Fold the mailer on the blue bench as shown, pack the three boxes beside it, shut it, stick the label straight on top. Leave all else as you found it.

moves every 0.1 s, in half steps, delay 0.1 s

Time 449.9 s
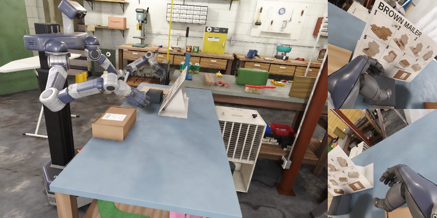C523 R479600529515541590587537468045t515517624i521577625m504577625r488577622l472579610e371599488 L497601654489541410407463495045t515483625i521423625m504423625r488423622l472421610e413617690

B515549506
B513541505
B511533504
B508523502
B504513501
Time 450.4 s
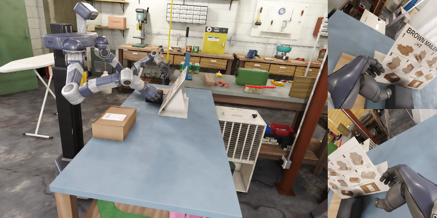C523 R491600555513541590588537470045t515517624i521577625m504577625r488577622l472579610e385599513 L507601679490541409407463493045t515483625i521423625m504423625r488423622l472421610e423617716

hold
hold
hold
hold
hold
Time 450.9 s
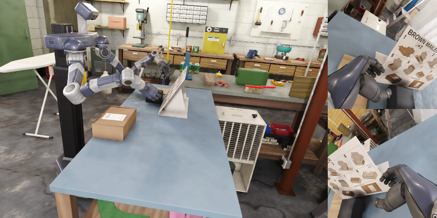C523 R491600555514541590588537470045t515517624i521577625m504577625r488577622l472579610e387599516 L507600680490541409407463493045t515483625i521423625m504423625r488423622l472421610e424617719

hold
hold
hold
hold
hold
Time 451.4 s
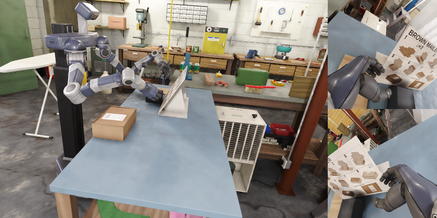C523 R491600556513541590588537470045t515517624i521577625m504577625r488577622l472579610e387599516 L507600681490541409407463493045t515483625i521423625m504423625r488423622l472421610e424617719

R517504499 L515504498
R537510495 L536510492
R556514491 L556516488
R569516489 L567518485
R572516492499502499500 L568518483
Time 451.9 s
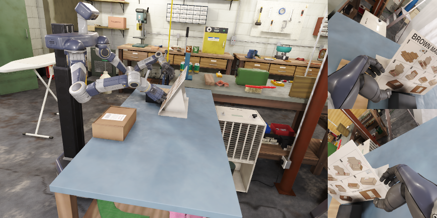C523 R501603554513541590588537470045t515517624i521577625m504577625r488577622l472579610e394598518 L517603679490541409407463493045t515483625i521423625m504423625r488423622l472421610e429614717

R566516495e559476524 L566516484
R555510501 L554510481501498499500
R544506510 L540504479
R529502515 L524502479
R515500516 L512500481
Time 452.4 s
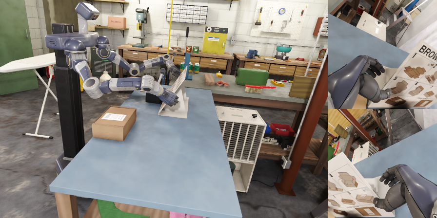C523 R518607555514541590588537470045t515517624i521577625m504577625r488577622l472579610e409592525 L533607673490541409407463493045t515483625i521423625m504423625r488423622l472421610e439605713

R503498511
L497498497
hold
hold
hold
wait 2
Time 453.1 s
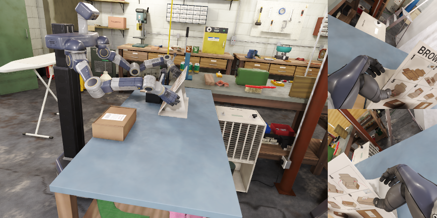C523 R519607556514541590588537469045t515517624i521577625m504577625r488577622l472579610e411592526 L534607671491542410407463492045t515483625i521423625m504423625r488423622l472421610e440604711

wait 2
R499498510t500507500i500495500m500495500r500495500l500496500 L495498490t500494500i500504500m500505500r500505500l500504500
R500498521 L495498479
R502498531i500495500m500495500r500495500 L493498469t500494500i500504500m500505500r500505500
R502500534t500505500i500495500m500495500r500495500l500496500 L492498466t500495500i500504500m500505500r500505500l500504500
R502498534t500504500i500495500m500495500r500495500l500496500 L494498468t500495500i500504500m500505500r500505500l500504500
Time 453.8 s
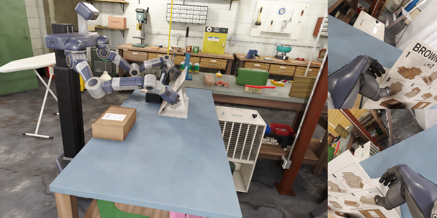C523 R520607561514542590588537469034t515523624i521572625m504572625r488572622l472575610e411592527 L533607666491542410407463492034t515477625i521428625m504428625r488428622l472425610e439605710

R500498530t500504500i500495500m500495500r500495500l500496500 L494498473t500496500i500504500m500505500r500505500l500504500
R498498517t500504500i500495500m500495500r500494500l500495500 L495498485t500495500i500504500m500505500r500505500l500505500
R497498506t500504500i500495500m500495500r500495500l500495500 L497500495t500495500i500504500m500505500r500505500l500505500
Rt500504500i500495500m500495500r500494500l500495500 Lt500495500i500504500m500505500r500506500l500506500
Rt500504500i500495500m500495500r500494500l500494500 Lt500495500i500504500m500505500r500506500l500506500
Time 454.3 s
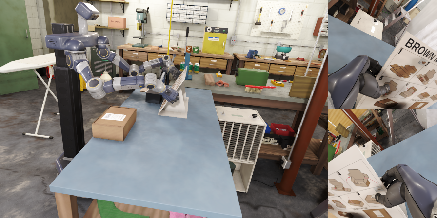C523 R520607566514541590588537469020t515529625i521564625m504564625r488564622l472568610e412593528 L532607661491542410407463492020t515470625i521434625m504436625r488436622l472432610e439607708

Rt500505500i500495500m500495500r500494500l500494500 L497498500t500495500i500504500m500505500r500506500l500506500
Rt500505500i500495500m500495500r500494500l500494500 Lt500495500i500504500m500505500r500506500l500506500
Rt499505500i500495500m500495500r500494500l500494500 Lt500495500i500504500m500505500r500506500l501506500
Rt499505500i500495500m500495500r500494500l500494500 Lt500495500i500504500m500505500r500506500l501506500
Rt500505500i500494500m500495500l500494500 Lt500495500i500504500m500505500r500505500l500506500
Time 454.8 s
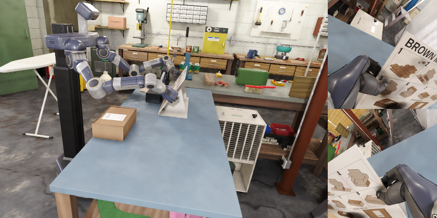C523 R520607566514541590588537469006t515536625i521556626m504556625r488554622l472559610e412593528 L532607661491542409407463493006t515463625i521440625m504444625r488445622l472441610e439607708

Rt500505500i500495500m500495500l500495500 Lt499494500i500504501m500505500l500505500
Rt501504499i500498499m500499500r500498499l500494500 Lt499500499i500504500r500501499
Rt501512495i499495497m500498498r500497499 Li500505500m500500499
Rt502519492i499491496m501497497r500496498 Lt500492498i500503499m500502499r500502499
Rt502520491i499490495m501496497r501496498 Lt501483495i500505498m500504498l500502499
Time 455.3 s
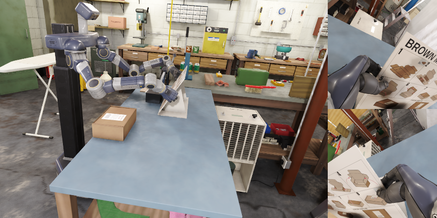C523 R520607566514541590588537469000t515539624i521553625m504553625r487552622l472551610e412593528 L532607661491541409407463493001t515463625i521446626m504447626r487447622l472446610e439607708

Rt502519492i499489496m501495498 Lt502477492i499508496m500506498r500502499
Rm500495498 Lt502476491i499510496m501507497r501504498
Li499509496l501502499
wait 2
Lt502478491
hold
R500496500 L499496501
R500492500 L499492501
R500484500 L501484501
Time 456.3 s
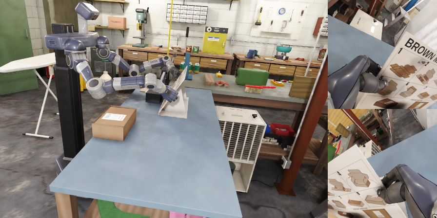C523 R521607566514541590588537469000t515540624i520553626m504553625r488552622l472550610e412593528 L532607661491541409407463493000t515460625i520447625m505448626r488447622l472446609e439607708

R501474499e510478498 L503474500
R504466498 L506466500
R504462498 L506462500e514470505
R504468498 L504466501
R503474500 L503474503i500512495m500507496
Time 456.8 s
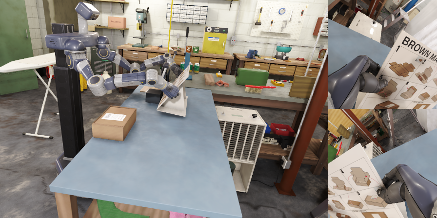C523 R522600566514541590588537469000t515540624i520554626m504552625r488551621l472550610e414588527 L534600661491541410407463493000t515459625i520445625m505448626r488449621l472448609e442602708

R500486500 L501484501
R499492499
Rt501518493i500488495r500499499
hold
L496496502
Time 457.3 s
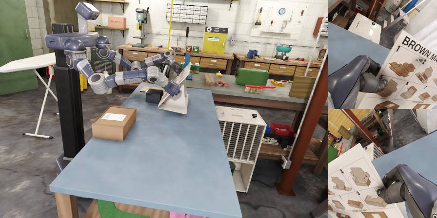C523 R523597566514541590588537469000t515540624i521554626m504552625r488551621l472550610e415586528 L535597661491541409407463493000t516459625i522445625m504448626r488449621l472448609e443600708

R497488500500500497500 L496488502500500497500
R496476502498500496500 L496478502498500496500
R496464502498500493500 L496466502498498493500
R496458502500498492500 L496458502500498492500
R496454502498498490500 L496454502500500492500
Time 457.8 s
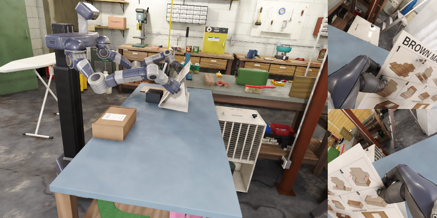C523 R523593566515542590589534469000t515540624i522554626m504552625r488551621l472550610e415585527 L535593661492541409406466493000t516459625i522445625m504448626r488449621l472448609e443599709

R497454500498500490500 L496456502500500492500
R497462500500500492500 L496464502498498493500
R497472500500500494500 L496472502498498493500
R497484500e501488499 L496484502
R496492502
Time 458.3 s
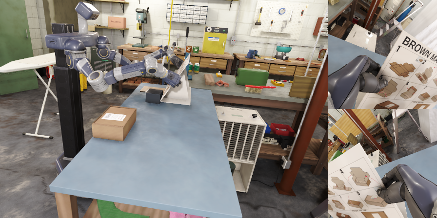C523 R523582566518541589591527469000t515540624i522554626m504552625r488551621l472550610e415583527 L534583661496540409404473492000t516459625i522445625m504448626r488449621l472448609e444597709

hold
R497498500
hold
B499495500
Ri498487494r500499500 B496486500
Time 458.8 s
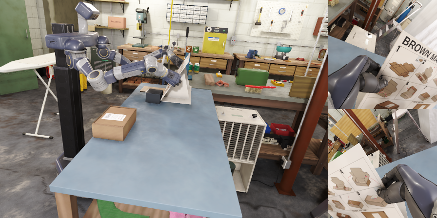C523 R523582566518541589591527469000t515540624i522554626m504552625r488551621l472550610e415581526 L534582661496540409404474493000t516459625i522445625m504448626r488449621l472448609e444597709

B494476500
B492467500
B489458500
B487451500
B486446500
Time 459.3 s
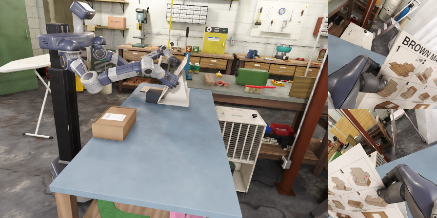C523 R518582553518541589591527469000t515540624i520554625m504552625r487551621l472550610e409582512 L529582647496540409404473493000t516459625i522445625m504448626r488449621l472448609e438597695

B485442499
L499498501 B484438499
B484436500
Lt501480492m500507496l501500500 B484436500
B484438500
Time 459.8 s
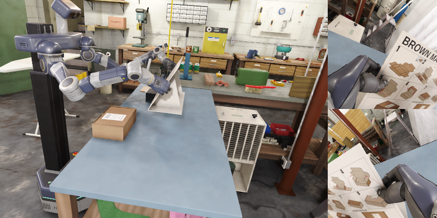C523 R505582521518541589591527469000t515540624i520554625m504552625r487551621l472550610e397582480 L516582615496540409404473493000t516459625i522445625m504448626r488449621l472448609e426597663

Rt500517493i500486494 L497498503 B484441500
B486445500
R496498504499500499500 B487451499
B489458499
R499498504 B491465500
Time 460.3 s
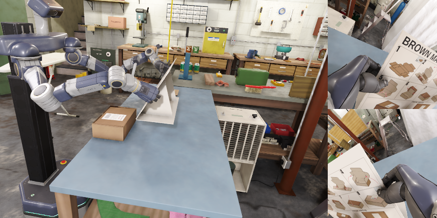C523 R492582489518541589591526469000t515540624i521554625m504552625r487551621l472550610e384582449 L504582584496541409404474493000t516459625i522445625m503448625r488449621l473447609e413597633

B494474500
B496484500
B498493500
hold
Lt500480492r500503498l499500500
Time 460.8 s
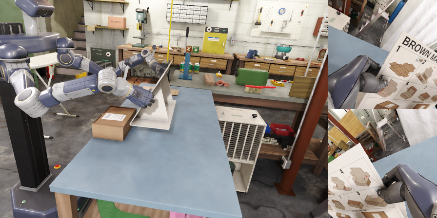C523 R487582477518541589591526469000t515540624i521554625m504552625r487551621l472550610e379582437 L499582571496541409404474493000t516459625i522445625m503448625r488449621l473447609e409597620

hold
hold
hold
hold
hold
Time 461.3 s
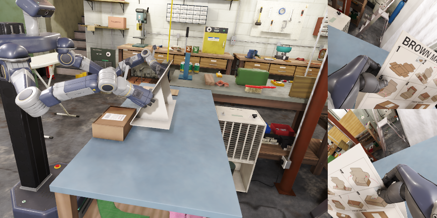C523 R488582478518541589591526469000t515540624i521554625m504552625r487551621l472550610e379582438 L499582572496540409404474493000t515459625i522445625m503448625r487449621l472447609e409597621

hold
R493510502 L493510502
R489522503 L489522503
R486534504 L488536505
R485544505 L485544508
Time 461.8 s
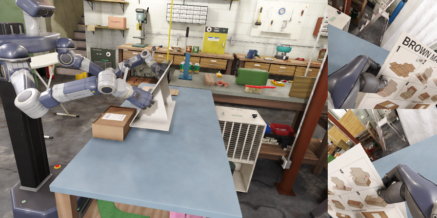C523 R487585478518542589591526469000t515540624i521554625m504552625r487551621l472550610e378584437 L498585572496540409404473493000t515459625i522445625m503448625r487449621l472447609e407600621

R485548505 L483548507
R485546505 L486548506
R487542502 L489544503
R490540499e493518502 L490540502
R493538499 L493536502
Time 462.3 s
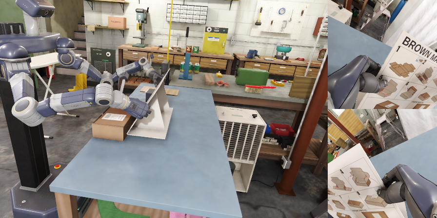C523 R484597479518541589591526469000t515540624i521554625m504552625r487551621l472550610e374593437 L495598574496540409404473493000t515459625i522445625m503448625r487449621l472447609e402609620

R494532500 L495534503
R494524500 L496526502
R497516500 L497516503
R497510500 L497508503
R497504500 L497506500
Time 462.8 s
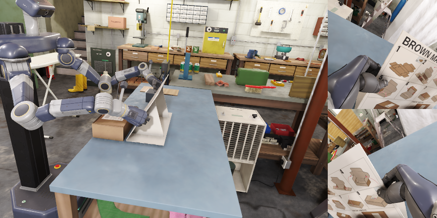C523 R483606479518541589591526469000t515540624i521554625m504552625r487551621l472550610e372597438 L495607574496540409404474493000t515459625i522445625m503448625r487449621l472447609e399613619

R497500500
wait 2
Rt499509497i500493497m500498499 Lt499490496i499507497m501504498r500501500
Rt499500500i499500500m500499500r500501500 Lt499500500i499500500m500501500r500499500
Rt500498500i500501500m500502500r500502500l500502500 Lt500501500i500498500m500498500r500498500l500498500
Rt500497500i500503500m500503500r500503500l500503500 Lt500502500i500497500m500497500r500497500l500497500
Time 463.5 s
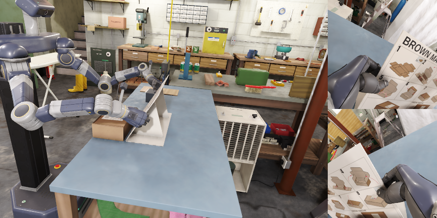C523 R483607479518541589591526469000t515539624i520555626m504553625r487552621l472550610e372598438 L495607574496540408404474492000t516461625i521445625m503448626r487448621l472447609e399613619

Rt500497500i500504500m500504500r500504500l500505500 L497504500t499503500i501496500m500496500r500496500l500495500
Rt500492500i500508500m500509500r500508500l500512500 L497502500t499508499i500492500m500492500r500492500l500491500
Rt500484500i500515500m500512500r500518500l499520500 Lt499517498i500485500m500488499r500484501l500487500
R497498500t500478500i500518500m500523500r500522500l500525500 Lt499522499i500480500m500478500r500481501l500478500
Rt500481500i500518500 Lt499520500i500481500r500479501
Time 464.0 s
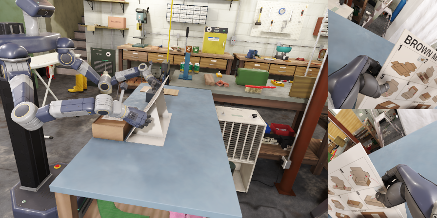C523 R483607479518542589591526469023t515527624i521567626m504564625r487565622l472567610e372598438 L495608574496540409404473492023t516473624i521433625m503437625r487436621l472435609e399613619

Rm500514500r500512500l501512499 Lt500512500i500489500m501485500l500487500
Rr500507500l501506499 Lt500505500r500492500l501494500
Ll501495500
Lm500499500
hold
hold
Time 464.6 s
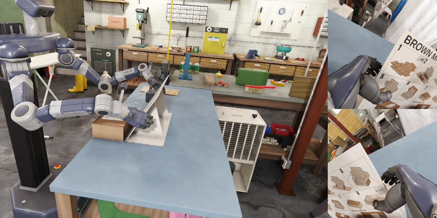C523 R483607479518541589591526469055t515512624i521581626m504582625r487582621l473584609e372598438 L495608574496540409404473492055t515489624i522418625m504418625r487418622l473415609e399613619

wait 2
L497496500
R497496500
L497498503
R497496492 L499498510
R496496483 L501496517
R494496473 L502496528
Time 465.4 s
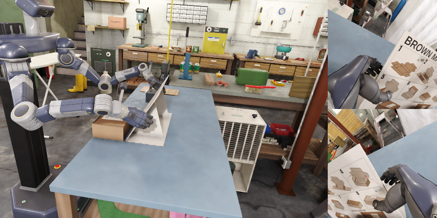C523 R483607478518541589591526469055t515512624i521581626m504582625r487582621l473584609e372598438 L495607575496540409404474492055t515489624i522418625m504418625r487418622l473415609e399613620

R491496462 L502496540
R486494455 L500494545
R482492454e489490488 L491492549
R465488464e475496480 L474488547
R442482478e455508476 L450482535e475516526
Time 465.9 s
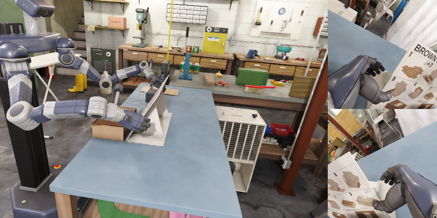C523 R479605467518541589591526469055t515512624i521581626m504582625r487582621l473584609e370597436 L494606587496540409404474492055t515489624i522418625m504418625r487418622l473415609e399611623

R423478493e441518476 L428476524
R412472505e434518478 L413470516
R407470511e432516480 L409470512
R409470512e431514484 L408470509
R417474512e440512489 L417474509499502501500
